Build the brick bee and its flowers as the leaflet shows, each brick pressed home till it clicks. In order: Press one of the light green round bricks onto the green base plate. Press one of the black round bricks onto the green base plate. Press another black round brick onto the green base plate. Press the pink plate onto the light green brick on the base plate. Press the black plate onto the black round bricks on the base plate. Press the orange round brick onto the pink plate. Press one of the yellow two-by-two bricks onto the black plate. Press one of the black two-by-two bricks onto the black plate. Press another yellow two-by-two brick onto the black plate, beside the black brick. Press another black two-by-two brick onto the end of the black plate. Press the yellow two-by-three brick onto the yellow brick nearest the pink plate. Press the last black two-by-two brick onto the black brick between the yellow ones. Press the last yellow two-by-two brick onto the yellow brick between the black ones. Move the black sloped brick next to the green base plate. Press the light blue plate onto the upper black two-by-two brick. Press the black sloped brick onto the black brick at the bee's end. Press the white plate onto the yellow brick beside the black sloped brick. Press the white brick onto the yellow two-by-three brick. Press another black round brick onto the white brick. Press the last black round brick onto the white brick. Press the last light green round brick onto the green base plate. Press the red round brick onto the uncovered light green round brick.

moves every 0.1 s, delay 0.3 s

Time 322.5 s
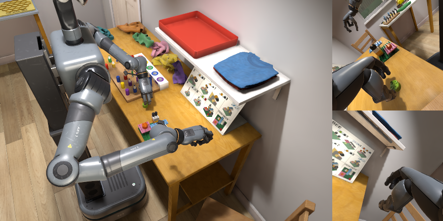C546 R536702402545588513585453523044t517516624i526577625m506577625r487540567e420659341 L466743509501600500459501591044t517483623i526423624m506423624r487460567e385669575

hold
hold
L499506500
L499511500
L499512500
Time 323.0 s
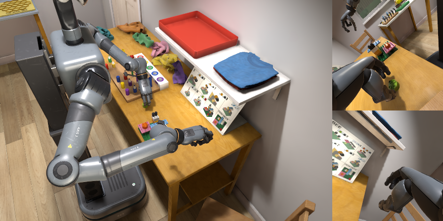C546 R536702402545588513585453523044t517516624i526577625m506577625r487540567e420659341 L466744509501600500460501592044t517483623i526423624m506423624r487460567e385669575

L500511500
L500508500500499500500
hold
hold
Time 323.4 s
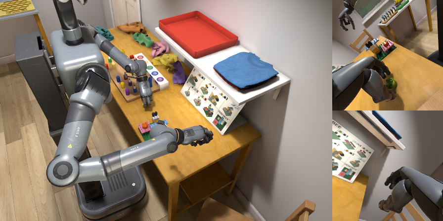C546 R536702402545588513585453523044t517516624i526577625m506577625r487540567e420659341 L466748509501600500460501592044t517483623i526423624m506423624r487460567e385671574

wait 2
L500501500t500494500i500505500m500505500
Lt500489500i499511500m500511500
L500500500500501500500t500489500i499511500m500511500
L500499501t500499500i500501500m500501500
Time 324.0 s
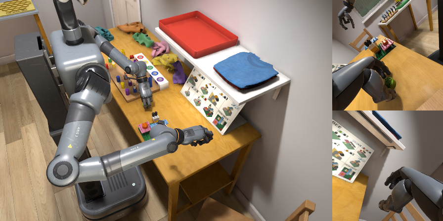C546 R536702402545588513585453523044t517516624i526577625m506577625r487540567e420659341 L466750509501600500459501591042t517482623i526424624m506424624r487460567e385672573

Lt501490497i500503499m500503498r500500498
Lt502478493i499509497m500508496r500500497
Lt503472490i499514496m500513495
L500498499t502475492r500500497
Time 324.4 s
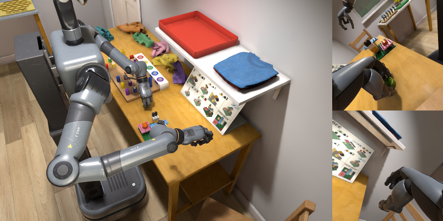C546 R536702402545588513585453523044t517516624i526577625m506577625r487540567e420659341 L466749509501600500460501592027t517475623i526431624m506431624r487460566e385672573

L502490496i499514496m500514495r500500497
L505480491r500500497
L510471483t503475491r500500497
L514466476m500513496r500500497
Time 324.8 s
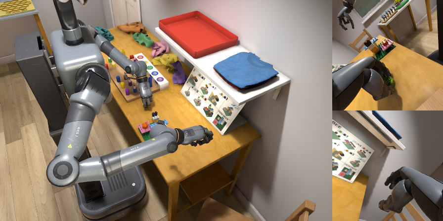C546 R536702402545588513585453523044t517516624i526577625m506577625r487540567e420659341 L466748509501600500460501592023t517472623i525432624m506432623r487460562e386671574

R500500500 L517463472
L519463469r500499498
L520466467500498500500
L522468465500495500500
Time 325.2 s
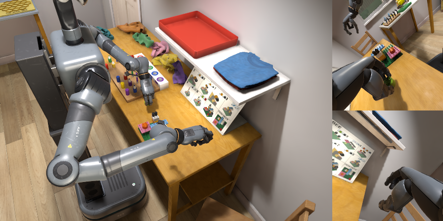C546 R536702402545588513585453523044t517516624i526577625m506577625r487540567e420659341 L471736501501600500460501592023t516472623i525432624m506432624r487460559e389672573

L523472463500492500500r500499499
L523477461500490500500
L520482460500491500500
L515485459500494500500
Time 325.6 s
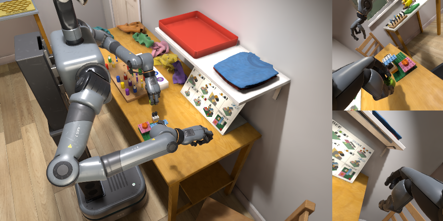C546 R536702402545588513585453523044t517516624i526577625m506577625r487540567e420659341 L481720484501600500454500589023t516472623i525432624m506432624r487458558e407678567

L507490463500497499500
L499495466500498499500
L494503469500497500500
L490511469499495500500
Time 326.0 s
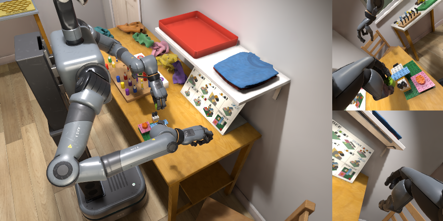C546 R536702402545588513585453523044t517516624i526577625m506577625r487540567e420659341 L488714467500600500446500584023t516472623i525432624m506432624r487458557e421684556

L488522467499493500500
L488531465500491500500
L488536464500490500500
L488538467500490499500
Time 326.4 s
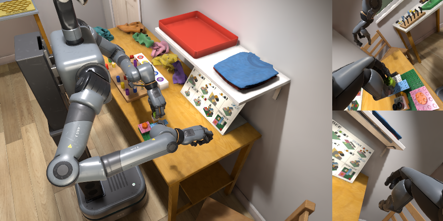C546 R536702402545588513585453523044t517516624i526577625m506577625r487540567e420659341 L485717455500600500441500581023t516472623i525432624m506432624r487458557e424688549

L490538471500491499500
L492536476500493500500
L494530483499495500500
L496523490499497499500
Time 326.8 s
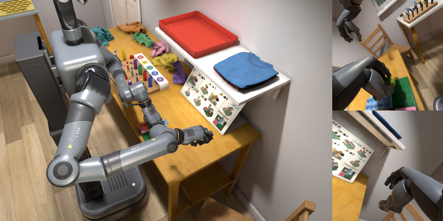C546 R536702402545588513585453523044t517516624i526577625m506577625r487540567e420659341 L479735439500600501429500570023t516472623i525432624m506432624r487458557e419698533

L498513496500498499500
L499505499500499500500
hold
hold
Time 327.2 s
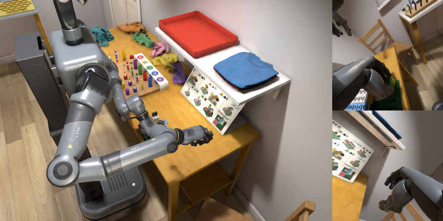C546 R536702402545588513585453523044t517516624i526577625m506577625r487540567e420659341 L478745433500600500425500566023t516472623i525432624m506432624r487458557e415701527

hold
L500503501499500500500
L499506501
L499507501
L499507500
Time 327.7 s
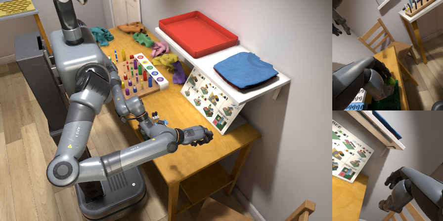C546 R536702402545588513585453523044t517516624i526577625m506577625r487540567e420659341 L478745433500600500425500566023t516472623i525432624m506432624r487458557e415701528

hold
L500502500
hold
hold
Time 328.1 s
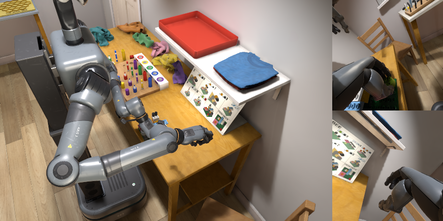C546 R536702402545588513585453523044t517516624i526577625m506577625r487540567e420659341 L477748433500600499425501566023t516472623i525432624m506432624r487458557e414702528

hold
L500502500499500500500t504475491m500514494r500499499
L500504501
L500509501
L500514501
L501513501
